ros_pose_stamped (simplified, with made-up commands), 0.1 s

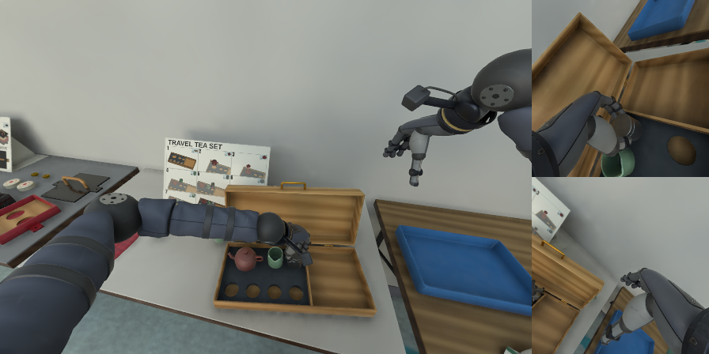R 540 -284 389, 0 0 -100, 100 0 0, 96, tips 15 -12 123, 21 106 124, 4 106 125, -13 107 122, -28 104 102. L 510 -70 71, 0 0 -100, -71 71 0, 38, tips 14 -20 124, 23 -73 125, 5 -73 125, -10 -43 56, -22 -41 51. Base. Camera 137 5 635, 81 4 -58, 5 -100 0
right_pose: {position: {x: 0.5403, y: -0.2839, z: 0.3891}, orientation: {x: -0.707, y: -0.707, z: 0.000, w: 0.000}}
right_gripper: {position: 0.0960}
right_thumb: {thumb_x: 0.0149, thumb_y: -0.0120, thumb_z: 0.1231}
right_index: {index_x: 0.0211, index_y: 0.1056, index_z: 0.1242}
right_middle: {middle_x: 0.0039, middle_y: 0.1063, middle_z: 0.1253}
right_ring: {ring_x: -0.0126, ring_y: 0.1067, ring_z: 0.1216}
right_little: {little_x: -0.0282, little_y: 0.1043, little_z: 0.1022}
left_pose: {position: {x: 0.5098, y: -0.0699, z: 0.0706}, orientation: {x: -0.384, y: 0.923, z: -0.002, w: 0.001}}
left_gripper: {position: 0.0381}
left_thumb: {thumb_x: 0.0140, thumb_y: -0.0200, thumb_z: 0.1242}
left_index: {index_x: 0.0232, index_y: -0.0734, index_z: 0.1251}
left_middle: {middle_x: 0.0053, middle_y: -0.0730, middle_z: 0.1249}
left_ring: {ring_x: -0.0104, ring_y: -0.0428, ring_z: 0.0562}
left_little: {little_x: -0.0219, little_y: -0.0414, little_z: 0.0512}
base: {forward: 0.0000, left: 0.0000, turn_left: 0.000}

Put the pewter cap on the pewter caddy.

right_pose: {position: {x: 0.5406, y: -0.2839, z: 0.3890}, orientation: {x: -0.707, y: -0.707, z: 0.000, w: 0.000}}
left_pose: {position: {x: 0.5100, y: -0.0701, z: 0.0665}, orientation: {x: -0.384, y: 0.923, z: -0.002, w: 0.001}}
left_gripper: {position: 0.0236}
left_thumb: {thumb_x: 0.0182, thumb_y: -0.0600, thumb_z: 0.1093}
left_index: {index_x: 0.0211, index_y: -0.0518, index_z: 0.1191}
left_middle: {middle_x: 0.0053, middle_y: -0.0535, middle_z: 0.1178}
left_ring: {ring_x: -0.0097, ring_y: -0.0423, ring_z: 0.0559}
left_little: {little_x: -0.0215, little_y: -0.0414, little_z: 0.0511}
